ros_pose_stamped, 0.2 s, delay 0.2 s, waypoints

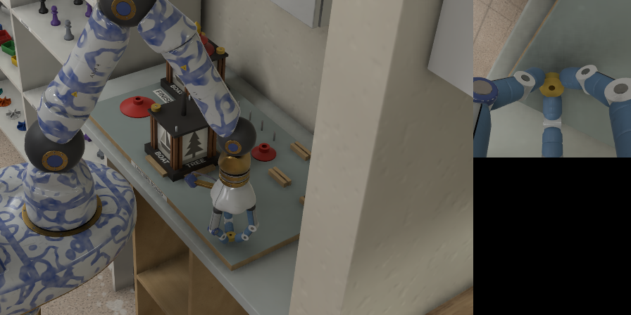R 331 -214 45, 0 0 -100, 100 8 0, 16, tips 0 -16 147, 14 8 146, -14 8 146. Base. Camera -397 -1144 1173, 49 62 -62, 81 -58 5
pose: {position: {x: 0.3308, y: -0.2145, z: 0.0450}, orientation: {x: 0.678, y: 0.735, z: -0.001, w: 0.002}}
gripper: {position: 0.0158}
thumb: {thumb_x: 0.0000, thumb_y: -0.0156, thumb_z: 0.1469}
index: {index_x: 0.0136, index_y: 0.0082, index_z: 0.1465}
middle: {middle_x: -0.0138, middle_y: 0.0084, middle_z: 0.1460}
base: {forward: 0.0000, left: 0.0000, turn_left: 0.000}

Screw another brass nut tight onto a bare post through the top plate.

pose: {position: {x: 0.3334, y: -0.1899, z: 0.0703}, orientation: {x: 0.573, y: 0.820, z: 0.000, w: 0.002}}
gripper: {position: 0.0014}
thumb: {thumb_x: 0.0000, thumb_y: -0.0051, thumb_z: 0.1421}
index: {index_x: 0.0024, index_y: 0.0005, index_z: 0.1404}
middle: {middle_x: -0.0022, middle_y: 0.0010, middle_z: 0.1399}
